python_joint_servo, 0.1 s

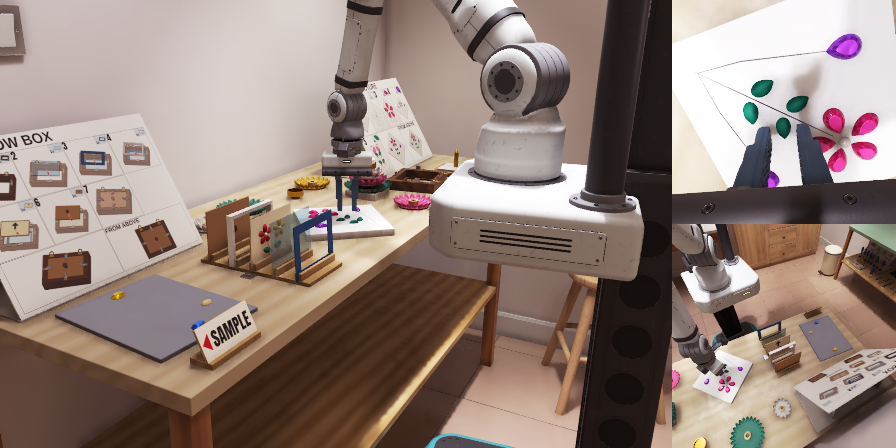R joints 26 43 123 0 15 -136, 445 -185 807, 0 0 -100, 94 35 0, 21. Torso joints 543. Base. Camera -43 1089 1200, 36 -88 -31, -93 -37 0
arm.servo_j([0.448, 0.751, 2.142, 0.003, 0.254, -2.380])
arm.gripper.move(0.021)
torso.move(0.543)
base.move(0.000, 0.000, 0.000)

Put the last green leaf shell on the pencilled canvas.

arm.servo_j([0.451, 0.636, 2.159, 0.002, 0.352, -2.381])
arm.gripper.move(0.056)
